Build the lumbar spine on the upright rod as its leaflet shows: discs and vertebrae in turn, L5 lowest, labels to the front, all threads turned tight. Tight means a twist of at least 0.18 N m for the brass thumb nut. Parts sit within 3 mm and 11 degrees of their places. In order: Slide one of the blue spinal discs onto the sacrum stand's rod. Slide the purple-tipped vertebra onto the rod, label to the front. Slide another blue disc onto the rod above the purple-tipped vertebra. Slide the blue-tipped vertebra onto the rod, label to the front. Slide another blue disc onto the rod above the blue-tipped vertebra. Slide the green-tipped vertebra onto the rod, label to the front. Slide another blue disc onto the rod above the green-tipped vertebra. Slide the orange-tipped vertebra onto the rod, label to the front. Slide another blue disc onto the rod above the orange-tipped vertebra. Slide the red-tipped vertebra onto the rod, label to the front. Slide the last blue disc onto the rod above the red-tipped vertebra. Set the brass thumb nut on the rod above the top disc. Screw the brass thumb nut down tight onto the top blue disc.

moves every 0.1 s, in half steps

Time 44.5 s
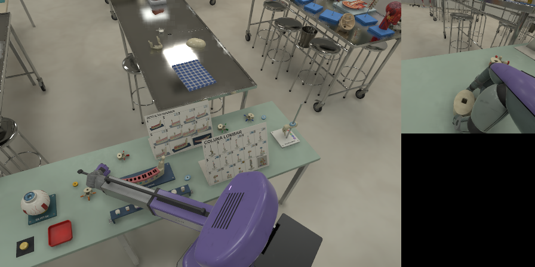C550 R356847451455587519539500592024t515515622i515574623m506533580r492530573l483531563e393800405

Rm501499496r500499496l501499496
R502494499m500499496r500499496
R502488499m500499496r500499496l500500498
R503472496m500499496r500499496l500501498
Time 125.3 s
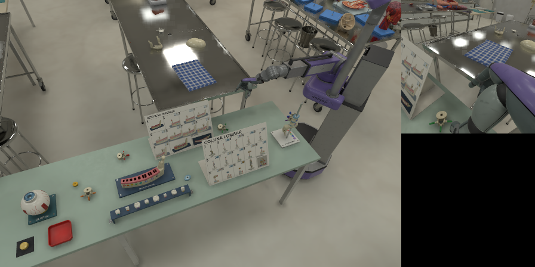C550 R574778560464587465430500572044t515504622i515591622m506536587r491531578l481532570e635741573

R477590499
R470610500
R469618501500502500500
R469620501
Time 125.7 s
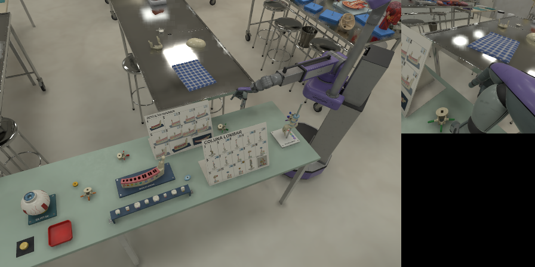C550 R570795560464587465430500572044t515504622i515591622m506536587r491531578l481532570e631757572

R470618500
R470616500
R472608499
R479584499500502500500
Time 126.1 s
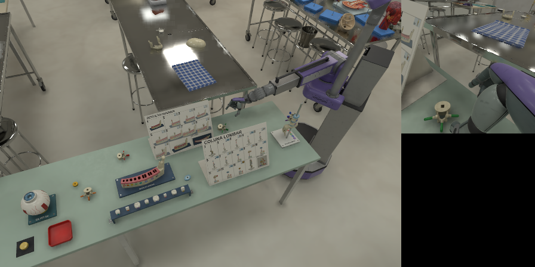C550 R563820559464587466431500572044t515504622i515591622m506536587r491531578l481532570e625776571

R487558500
R494526501
hold
hold
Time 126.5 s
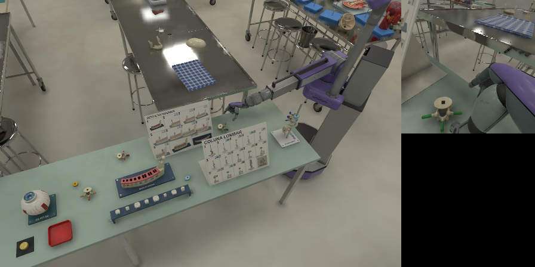C550 R561828559464587466432500573044t515504622i515591622m506536587r491531578l481532570e622783570

hold
R491508496500498500500
R479522486
R459544474500496500500
R447560462500494500500
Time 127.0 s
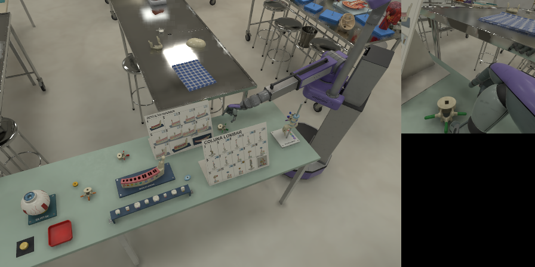C550 R558831558464587466431500572044t515504622i515591622m506536587r491531578l481532570e619786568

R448566464
R458564472498496501500
R476550485
R491538496
